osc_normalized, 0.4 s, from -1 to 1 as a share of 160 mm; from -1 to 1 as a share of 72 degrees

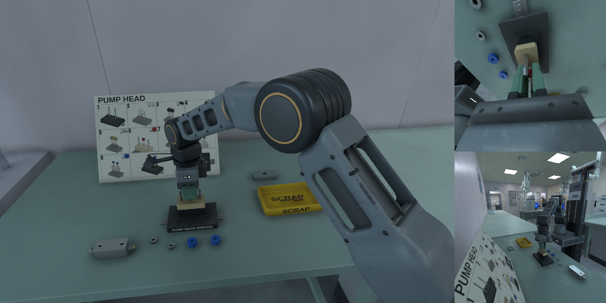R 485 336 97, 1 1 -100, 100 5 1, 11. Base. Camera -86 253 544, 87 -3 -49, -5 -100 -2

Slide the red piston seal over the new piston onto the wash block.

[0.000, 0.002, -0.089, 0.000, 0.000, 0.000, 1.00, 0.000, 0.000, 0.000]
